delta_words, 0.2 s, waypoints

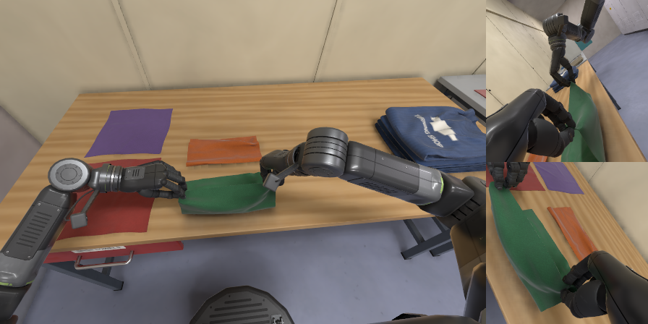R 80 469 305, 4 100 -7, -56 8 82, 0, tips 14 47 121, 21 56 126, 4 53 124, -12 50 122, -28 52 109. L -167 472 277, 50 86 10, -84 51 -16, 0, tips 15 -46 121, 22 -57 125, 4 -55 124, -13 -51 122, -28 -53 110. Base. Head -6 49. Camera 1389, 0 77 64, 100 0 0

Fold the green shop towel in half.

R left 6 down 12 away 31 tipaway 6 cw 4 tipleft 3 open 1t503513494i499487495m501497499l500500500 L left 5 down 11 away 28 tipleft 1t502488495i498513495m500503499r500500500l500499500
